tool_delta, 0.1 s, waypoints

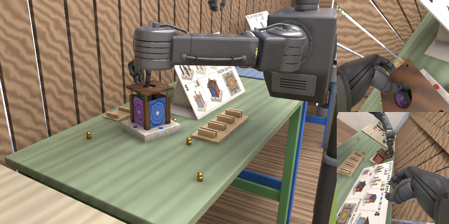R 201 119 1460, 0 100 0, -81 0 -59, 21, tips 12 23 104, 20 56 105, 6 56 105, -8 33 55, -18 33 50. L -91 339 1147, -1 100 -1, 61 0 -79, 31, tips 13 -17 104, 20 -61 105, 5 -61 105, -9 -35 47, -18 -35 42. Base. Camera 502, 0 36 93, 100 1 0

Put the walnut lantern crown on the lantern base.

R500499499500500500501t500500500i500499500r500500499l500501501 L501499506499498500486t501486497i499508498m499506498r500501501l500500500 B500500500
